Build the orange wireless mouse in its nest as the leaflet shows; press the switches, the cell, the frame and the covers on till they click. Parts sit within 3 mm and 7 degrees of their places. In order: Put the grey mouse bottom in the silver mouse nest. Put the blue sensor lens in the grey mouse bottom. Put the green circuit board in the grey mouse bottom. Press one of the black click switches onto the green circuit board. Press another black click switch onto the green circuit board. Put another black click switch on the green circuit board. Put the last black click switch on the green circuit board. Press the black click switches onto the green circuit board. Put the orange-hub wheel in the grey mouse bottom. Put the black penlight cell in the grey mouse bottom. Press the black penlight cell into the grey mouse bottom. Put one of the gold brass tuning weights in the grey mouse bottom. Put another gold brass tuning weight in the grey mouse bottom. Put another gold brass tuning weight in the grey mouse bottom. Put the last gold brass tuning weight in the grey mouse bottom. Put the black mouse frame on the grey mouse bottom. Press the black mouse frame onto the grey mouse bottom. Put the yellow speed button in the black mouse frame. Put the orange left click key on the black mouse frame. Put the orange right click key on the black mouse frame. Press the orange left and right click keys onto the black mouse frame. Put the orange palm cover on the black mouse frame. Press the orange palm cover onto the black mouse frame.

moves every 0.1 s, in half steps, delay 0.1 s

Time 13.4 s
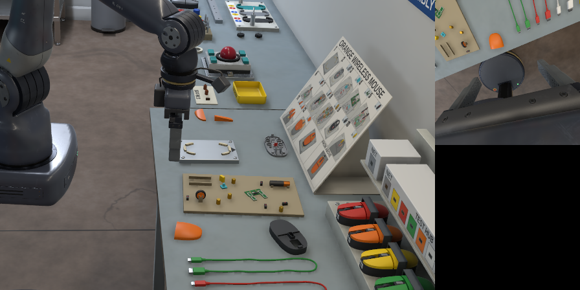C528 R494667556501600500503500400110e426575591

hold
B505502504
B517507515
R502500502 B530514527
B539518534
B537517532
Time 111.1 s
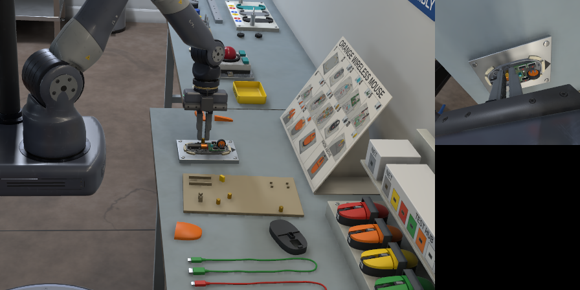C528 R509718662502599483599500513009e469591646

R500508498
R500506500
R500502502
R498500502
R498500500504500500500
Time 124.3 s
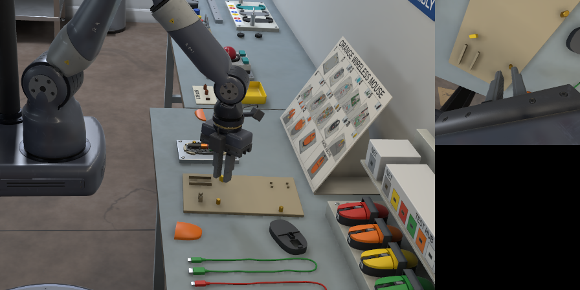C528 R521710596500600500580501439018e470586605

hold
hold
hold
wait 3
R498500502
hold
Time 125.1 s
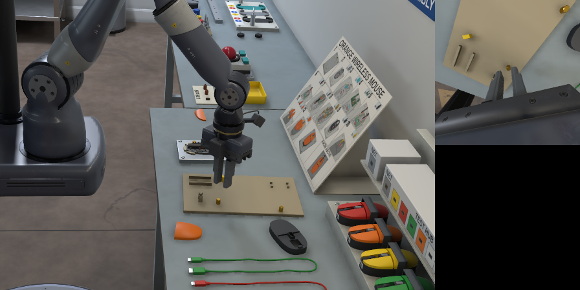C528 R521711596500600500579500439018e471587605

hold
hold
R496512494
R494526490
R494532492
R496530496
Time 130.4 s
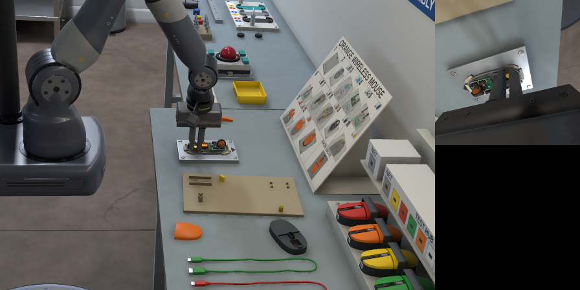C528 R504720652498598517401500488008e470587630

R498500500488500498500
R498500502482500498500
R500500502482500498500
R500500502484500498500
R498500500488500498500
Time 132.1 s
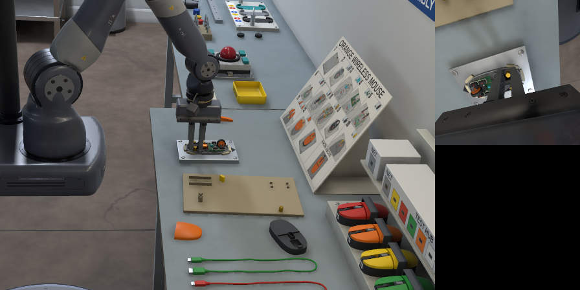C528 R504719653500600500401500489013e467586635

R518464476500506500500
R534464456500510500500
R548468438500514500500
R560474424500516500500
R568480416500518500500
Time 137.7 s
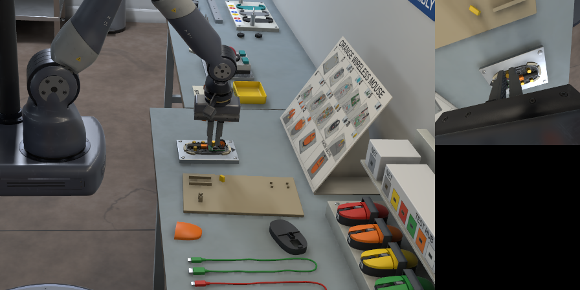C528 R513713649499599516400500492008e469586628

R484526518
R494520504502498500500
hold
hold
hold
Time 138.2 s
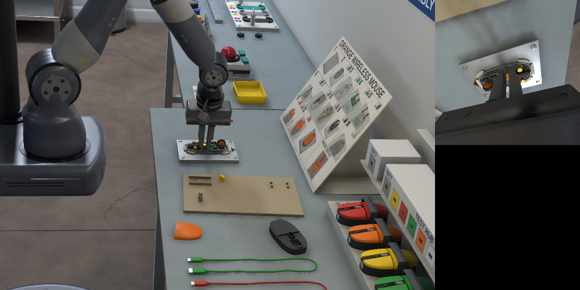C528 R510718653498598517401500488008e471588630

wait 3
R500498498
hold
hold
R500504500
R500506500
R498508498
R498506498
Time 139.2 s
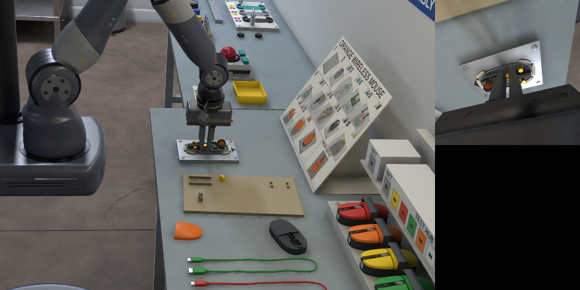C528 R510719653498598517401500488008e472588630

R498504496
R500500494
R500500496496500500500
R500500498492500498500
R500500500486498498500
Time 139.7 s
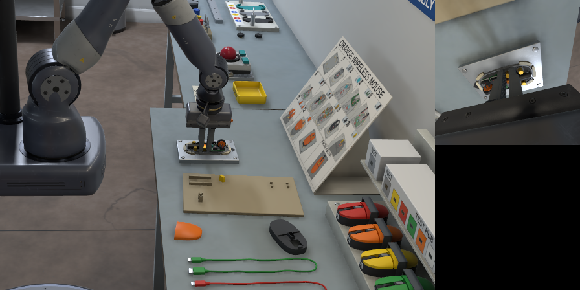C528 R510720653498599517401500488008e473589630

R500500500480498498500
R498500500482500498500
R498500502486500498500
R500498500492500498500
R500498500
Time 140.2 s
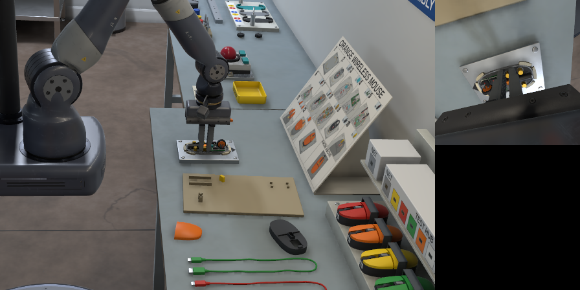C528 R510720653500600502401500488008e471589635

hold
hold
hold
R498500498500500500510
R498500498500500500505
hold
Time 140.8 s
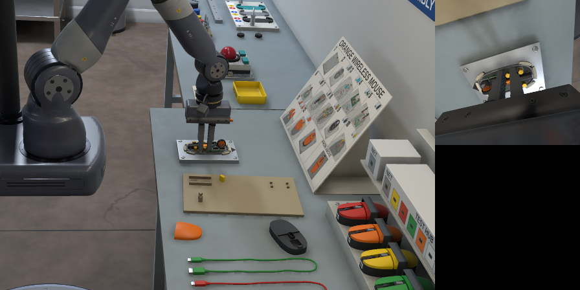C528 R510720653500600500401500488015e471589635

hold
R500498500
R500490500
R500478496500500500540
R506468484500498500540
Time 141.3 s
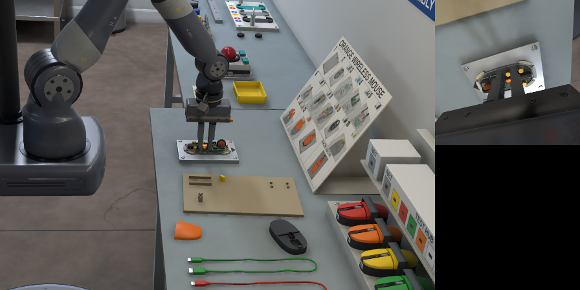C528 R510719653500600500401500488013e471589635

R516464468500496500540
R530468446500496500540
R540474424500494500540
R550478406500492500500
R554482396500492500500
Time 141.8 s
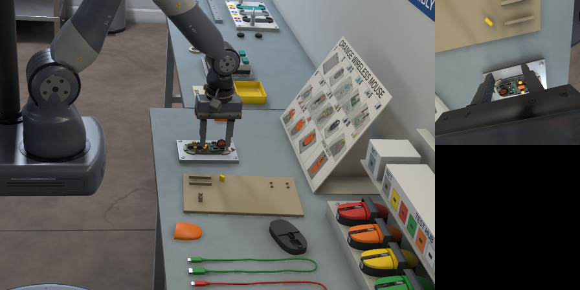C528 R519710637500600501402500483062e469585624

R556488392500490500500
R558490392498488500500
R556492394498490500500
R556496392500490500500
R558498392500488500500
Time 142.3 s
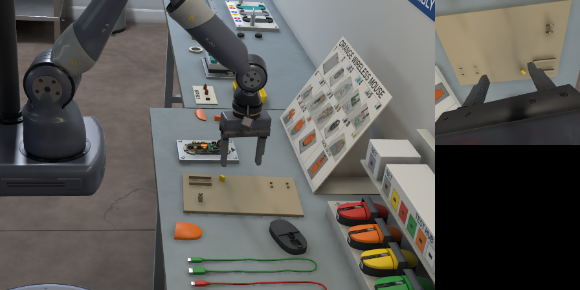C528 R535707608500600501404500473075e476590610

R558498392498488500500
R558502392498490498500
R556506394498490498500
R552508400500492500500
R550510406500492500500
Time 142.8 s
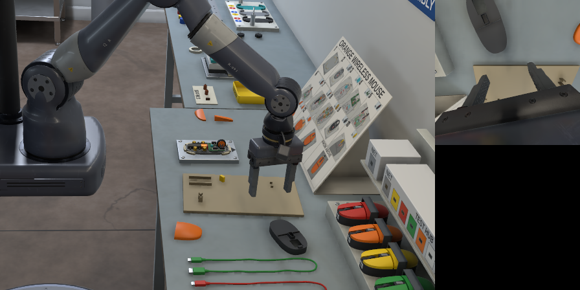C528 R551708579499600501407500464075e486600596

R542516422498494498500
R532520440498496498500
R520522462500496500500
R508522482
R502514494
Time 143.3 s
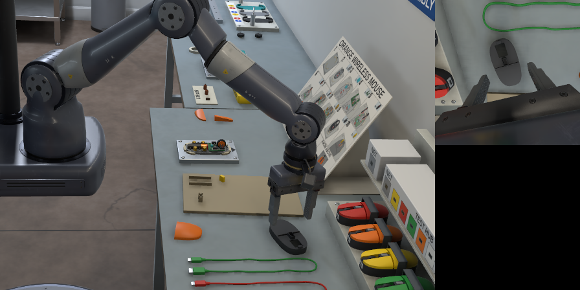C528 R559714565499600501408500460075e492610588

R498504498498500498500
hold
hold
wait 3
R498496502
hold
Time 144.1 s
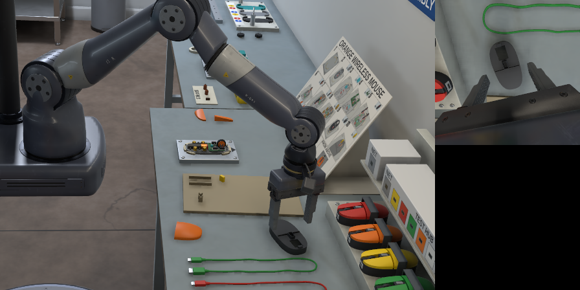C528 R559714565500600500408500460075e492610588

hold
hold
R498512504
R498526506
R498532506
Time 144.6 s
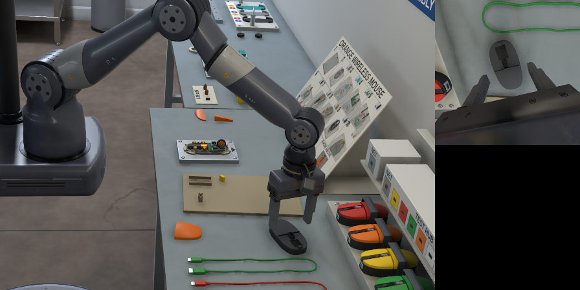C528 R558717566500600500408500460075e493612588

R498530502
R500524500
R498520500
R498514500
R498508500
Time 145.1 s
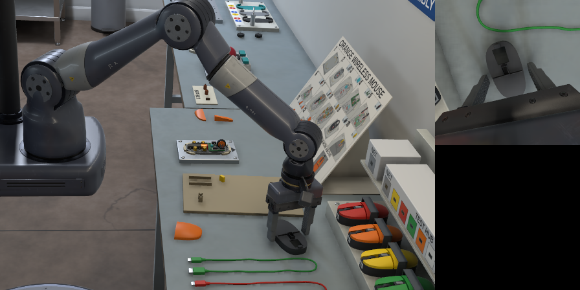C528 R559724566500600500408500460075e495615588

hold
hold
hold
R498498500500500500477
hold
hold
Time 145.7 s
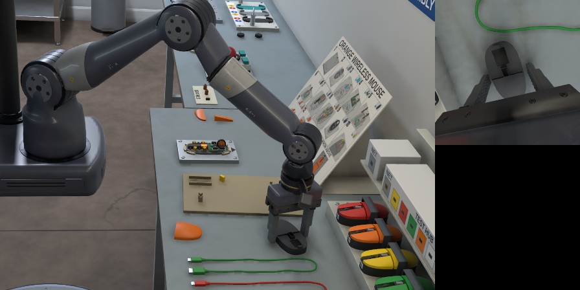C528 R559724566500600500408500460062e495615588

hold
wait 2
R498494500500500500492
R498484500
R496474508500498500500
R490466520500492500500
